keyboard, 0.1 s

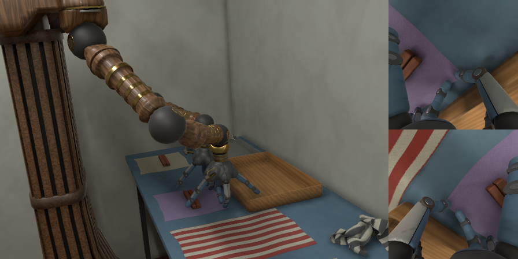R 60 707 1466, 0 100 0, -25 0 97, 21, tips 0 -20 179, 146 0 158, 0 21 179, -146 0 158. L 9 707 1652, 0 100 0, -25 0 97, 21, tips 0 20 179, 145 0 158, 0 -21 179, -146 0 158. Base. Camera 725, -2 26 97, 100 8 0

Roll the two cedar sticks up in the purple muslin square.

R> w1 x7 thumb 0 3 0 middle 0 -2 0 L> s2 x7 thumb 0 -2 0 middle 1 3 0
